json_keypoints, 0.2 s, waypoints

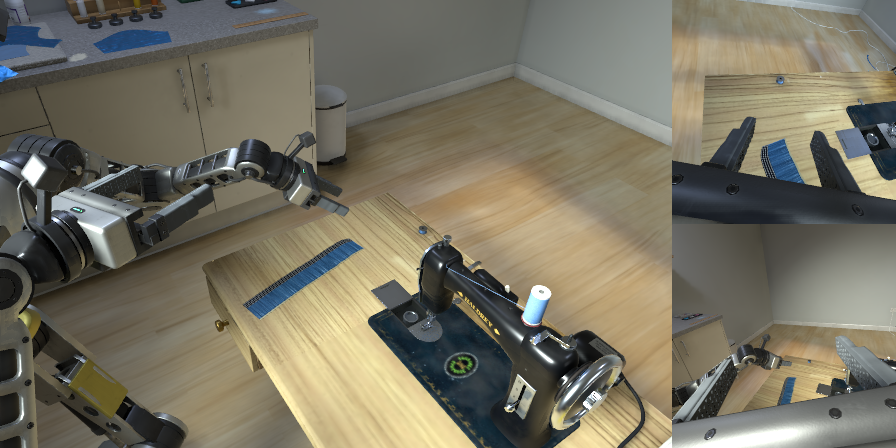R 360 70 1195, 33 94 -7, 94 -32 12, 110. L 478 494 890, 75 31 -58, 40 -92 1, 62. Camera 660 -368 1537, -17 76 -63, 98 21 0
{"right": {"points": [320.5, -42.5, 1203.7, 299.2, 91.3, 1187.2, 421.2, 49.6, 1203.3]}, "left": {"points": [388.0, 456.3, 959.6, 493.9, 456.6, 890.1, 461.6, 531.5, 889.1]}}

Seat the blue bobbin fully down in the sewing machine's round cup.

{"left": {"points": [415.4, 469.8, 921.2, 519.5, 480.6, 849.7, 480.2, 552.1, 849.7]}}
